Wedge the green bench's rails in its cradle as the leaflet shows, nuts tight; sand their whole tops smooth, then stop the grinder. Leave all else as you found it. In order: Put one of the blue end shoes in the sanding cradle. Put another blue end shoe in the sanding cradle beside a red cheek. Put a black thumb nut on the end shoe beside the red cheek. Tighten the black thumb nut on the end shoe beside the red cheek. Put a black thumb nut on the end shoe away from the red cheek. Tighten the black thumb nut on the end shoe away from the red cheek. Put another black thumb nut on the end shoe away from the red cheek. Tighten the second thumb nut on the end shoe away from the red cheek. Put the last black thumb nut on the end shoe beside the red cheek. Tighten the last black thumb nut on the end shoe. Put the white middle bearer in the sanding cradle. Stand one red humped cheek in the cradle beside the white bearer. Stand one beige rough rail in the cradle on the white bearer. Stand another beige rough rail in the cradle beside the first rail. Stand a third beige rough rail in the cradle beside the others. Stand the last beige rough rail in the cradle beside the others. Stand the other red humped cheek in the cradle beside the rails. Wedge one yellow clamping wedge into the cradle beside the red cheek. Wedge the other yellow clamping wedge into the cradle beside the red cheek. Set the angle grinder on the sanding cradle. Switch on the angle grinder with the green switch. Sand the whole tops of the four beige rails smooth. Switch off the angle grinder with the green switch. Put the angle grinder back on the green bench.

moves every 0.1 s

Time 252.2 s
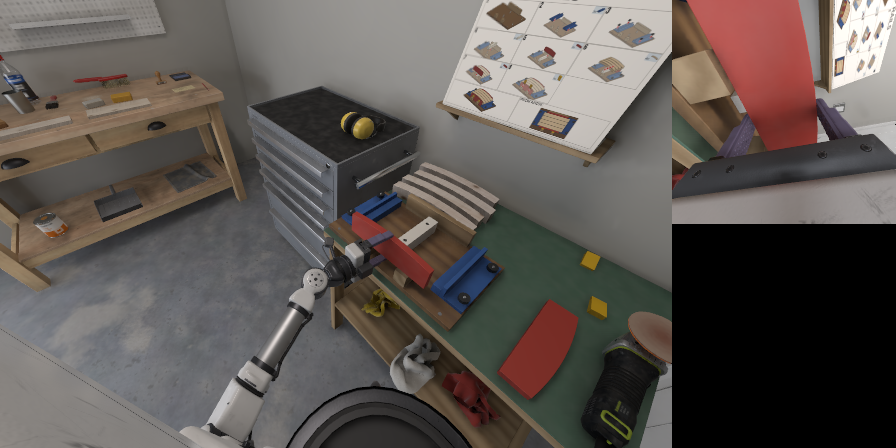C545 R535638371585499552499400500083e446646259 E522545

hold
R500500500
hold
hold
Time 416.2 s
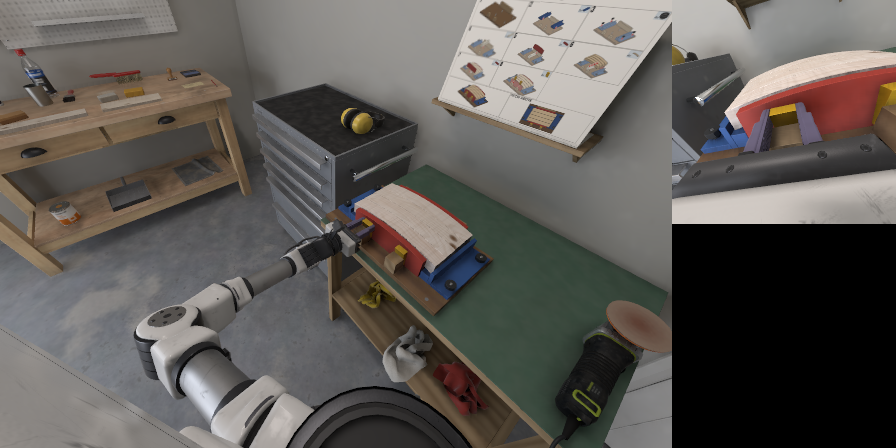C544 R525645400579505561561500421034e433607295 E522545

R501514501
hold
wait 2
R500506500498500502511
R498501498
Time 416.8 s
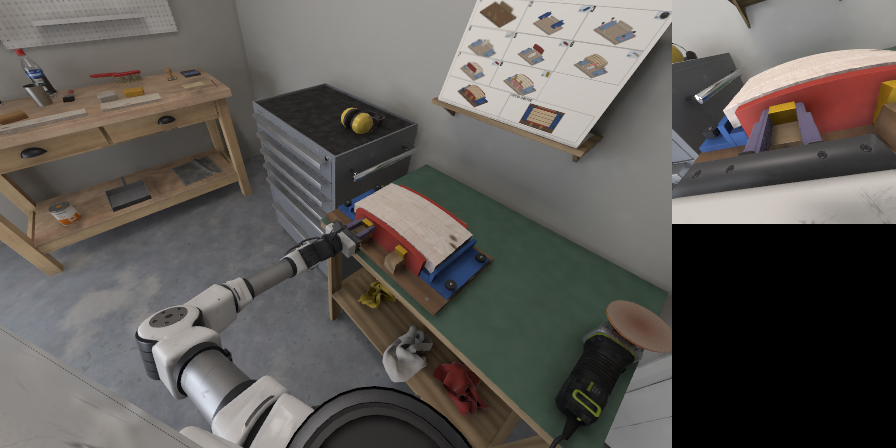C544 R525646400579505561561500421033e433607295 E522545

R492494492
R487486482
R498482467501500500500
R517486460502500498460
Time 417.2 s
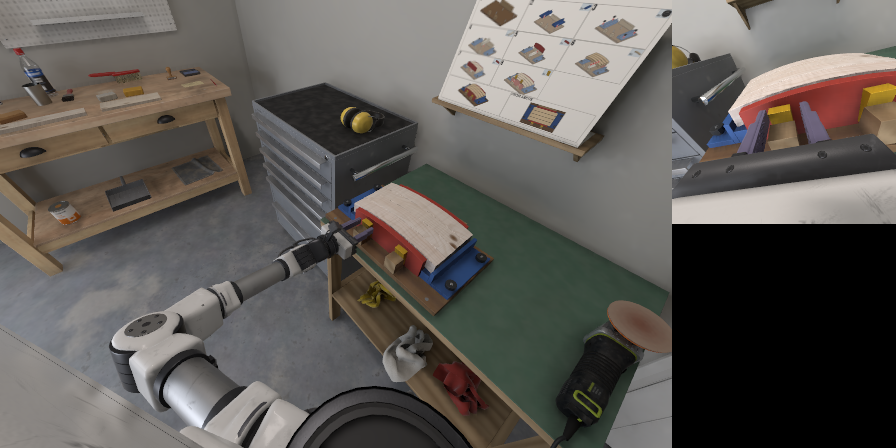C544 R523641393579507561561500421044e428605288 E522545

R532493460502500497460
R534494461502500497460
R533492461502501498500
R532493466502501498500
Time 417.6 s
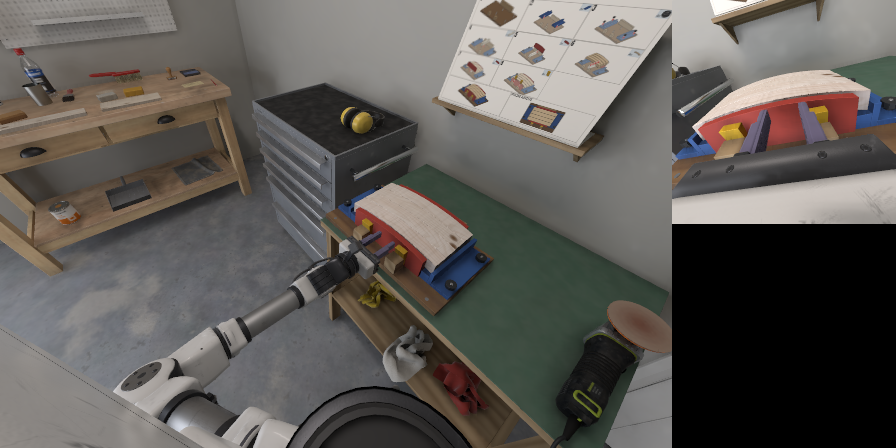C544 R536638375579502561561500421033e429619275 E522545

R529498483501500498467
R523501500
R513502505
hold
